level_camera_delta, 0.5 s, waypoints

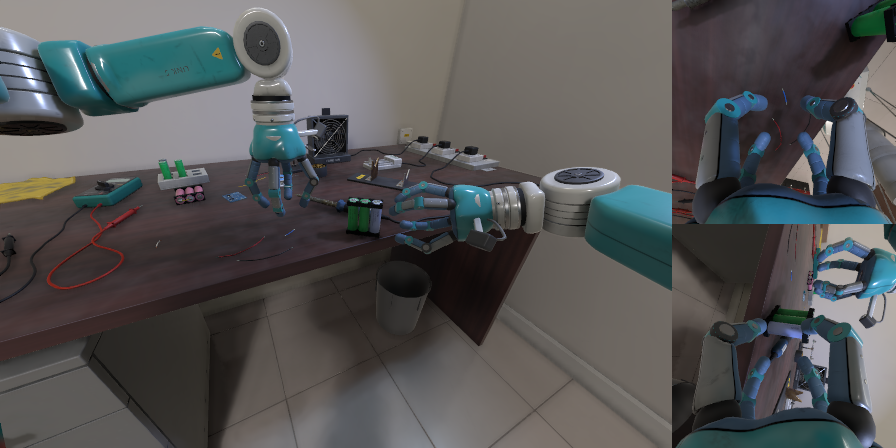R 113 185 345, -87 31 37, 8 -67 74, 54, tips 0 -34 123, 33 0 123, 0 33 123, -33 0 123. L -91 164 370, 0 100 0, 100 0 0, 52, tips 0 32 123, 33 0 123, 0 -33 123, -33 0 123. Camera 991, 0 49 87, 100 0 0

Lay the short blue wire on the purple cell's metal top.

R501500500500500500501t500500500i501500500m500501500r499500500 L499500500500499501517t500512504i516500503m500488503r486500502
